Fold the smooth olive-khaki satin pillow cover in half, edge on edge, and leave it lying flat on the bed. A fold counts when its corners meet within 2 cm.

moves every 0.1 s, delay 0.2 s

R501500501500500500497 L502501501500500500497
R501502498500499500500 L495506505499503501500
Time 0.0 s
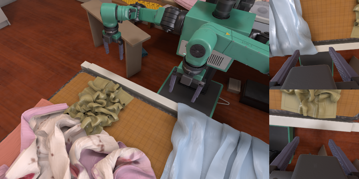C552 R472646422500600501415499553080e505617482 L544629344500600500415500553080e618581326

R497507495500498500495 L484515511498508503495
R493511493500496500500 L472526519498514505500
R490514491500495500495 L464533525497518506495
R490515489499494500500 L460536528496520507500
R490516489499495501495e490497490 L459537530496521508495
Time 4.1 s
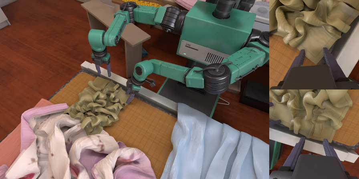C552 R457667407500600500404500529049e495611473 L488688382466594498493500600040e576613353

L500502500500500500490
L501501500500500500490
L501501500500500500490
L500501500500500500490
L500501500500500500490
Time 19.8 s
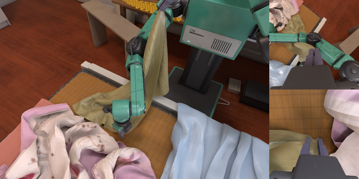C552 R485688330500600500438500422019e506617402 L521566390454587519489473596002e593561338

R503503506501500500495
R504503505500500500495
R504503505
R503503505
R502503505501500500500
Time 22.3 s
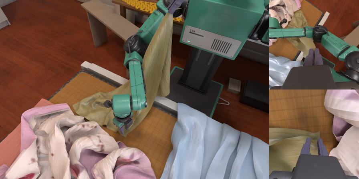C552 R486682332500600500429500430023e503618406 L529566385459590515494481598002e601555336

R504492505501518500500 L513501494497503497500e503495501
R503492505501517500506 L513500494497503497500e502495502
R503491505500517500500 L512500495498502498500e502497501
R503491506500517500505 L512500494498502498500e502497501
R503492505500517500500 L513501494497503498500e502496501
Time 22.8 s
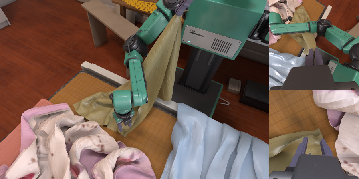C552 R487678334500600500410500456034e503619408 L534566382464592513498485599002e607552334

R503493504500516500503 L513501495497503498500e502496502
R503494504500513500500 L510500496
R503495504501510500500 L508500497499501499500
L505500499499501499500
R502499501500502500500 L503501500
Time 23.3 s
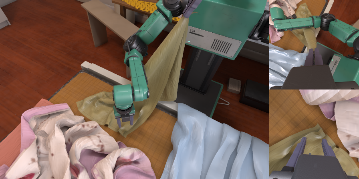C552 R488674336500600500401500485042e502620409 L539566378467594510501490599002e611550334

hold
hold
hold
hold
hold
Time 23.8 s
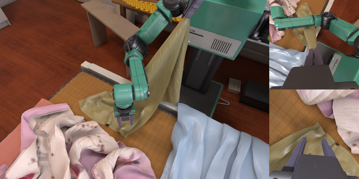C552 R488673336500600500401500487042e503620409 L540566378468594510501490600002e611550334

hold
hold
hold
hold
hold
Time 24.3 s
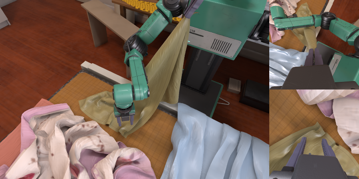C552 R488673336500600500401500487042e503620409 L540566378468594510501490600002e611550334

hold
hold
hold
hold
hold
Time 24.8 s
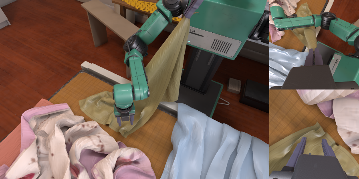C552 R488673336500600500401500487042e503620409 L540566378468594510501490600002e611550334

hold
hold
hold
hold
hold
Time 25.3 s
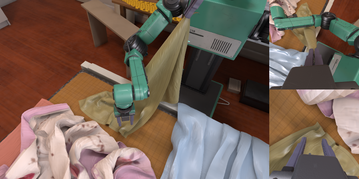C552 R488673336500600500401500487042e503620409 L540566378468594510501490600002e611550334

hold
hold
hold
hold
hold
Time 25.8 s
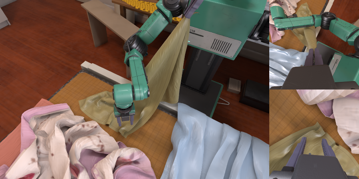C552 R488673336500600500401500487042e503620409 L540566378468594510501490600002e611550334

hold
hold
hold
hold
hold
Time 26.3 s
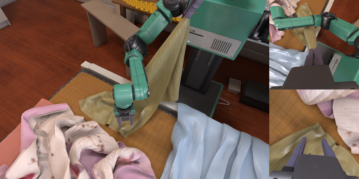C552 R488673336500600500401500487042e503620409 L540566378468594510501490600002e611550334

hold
R502501500500499500484
R503507494500498501500
R504515488500496501464
R505523482500494500500
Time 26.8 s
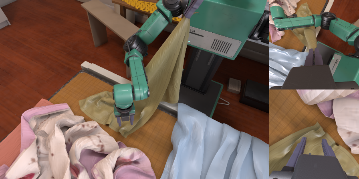C552 R488674335500600500401501486026e503620408 L540566378468594510501490600002e611550334

R506526480500493500500
R505523488
R502517497499498501500
R501512502
R502509503
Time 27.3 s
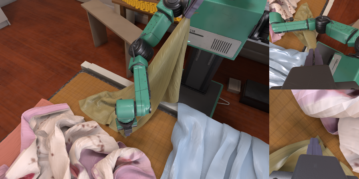C552 R490686327500600501403500477000e510618399 L540566378468594510501490600002e611550334

R505504500
R508501498
R513500496
R517500495
R519500494
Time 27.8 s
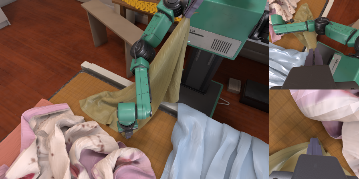C552 R491689326500600500403500477000e511619398 L540566378468594510501490600002e611550334

R520500493
R520500493
R519500493
R518500493
R516500495
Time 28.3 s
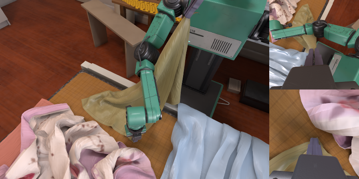C552 R501689321500600500403500477000e516618394 L540566378468594510501490600002e611550334

R511496498
R504490502500500500520
R498481506
R495476509500500500540
R494481511500500500522
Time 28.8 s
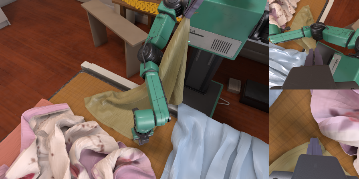C552 R505684319500600500403500477020e517618393 L540566378468594510501490599002e611550334

R494490511
R497496507
hold
hold
hold
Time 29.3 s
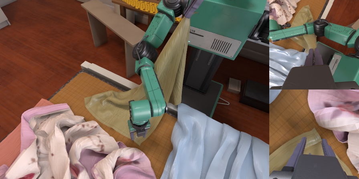C552 R502679322500600500403500477042e513619397 L540566378468594510502490600002e611550334

R501500502
hold
hold
hold
hold
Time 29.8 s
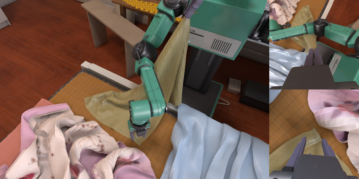C552 R502679322500600500403500477042e513619397 L540566378468594510501490600002e611550334

hold
hold
hold
hold
hold
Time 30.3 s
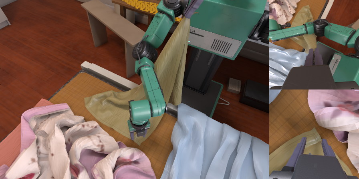C552 R502679322500600500403500477042e513619397 L540566378468594510501490600002e611550334

hold
hold
R503504502500503500500
R504508502500507500503
R505512503500509500500
R505514503500510500500
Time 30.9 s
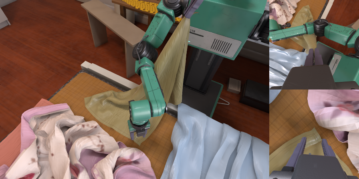C552 R502680322500600500402500482042e513619397 L540566378468594510501490600002e611550334

R504514503
R502513503
R502511502
R502508502
hold
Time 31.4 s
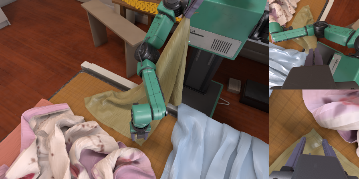C552 R503687323500600501400500491045e516621397 L540566378468594510501490600002e611550334

hold
R501500502500501500497
hold
hold
R502500502500500500509
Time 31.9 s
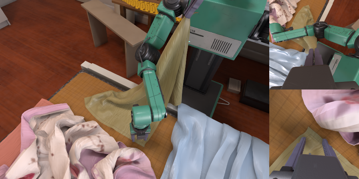C552 R503688323500600500400500491045e516621397 L540566378468594510501490600002e611550334

hold
hold
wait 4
R501502502
R501503502
R502504502
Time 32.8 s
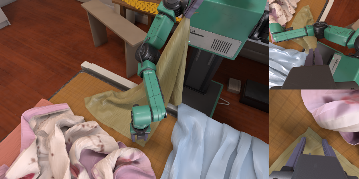C552 R503689323500600500400500491044e516621396 L540566378468594510501490600002e611550334

hold
hold
R501504503500500500490
R501504504
R501504505500500500490
R501503505500500500490
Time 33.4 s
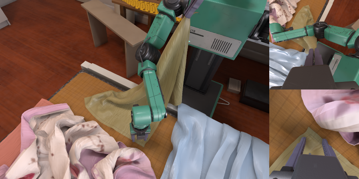C552 R503689323500600500400500491036e516621397 L540566378468594510501490600002e611550334

R501504506500500500490
R501504506501500500490
R501504506501500500490
R501504505501500500490
R501504506501500500491
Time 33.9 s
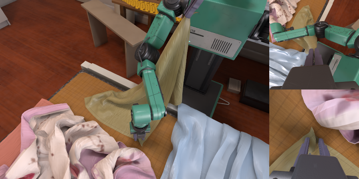C552 R503689324500600500400500491019e515622398 L540566378468594510501490600002e611550334

R501504506500500500493
R501504505500500500495
hold
hold
hold
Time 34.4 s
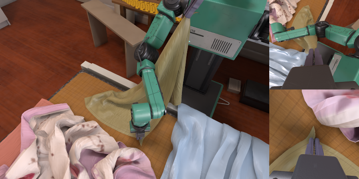C552 R503689325500600499400500491003e515623399 L540566378468594510502490600002e611550334

hold
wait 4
R494493508499503502500 L500501494499502500500e497498502
R487481513497506503500 L499501487497505500500e500496503
R481466516495508503500 L498501482495508500500e497498502
R478458519494510503500 L497502478494510499500e495499502
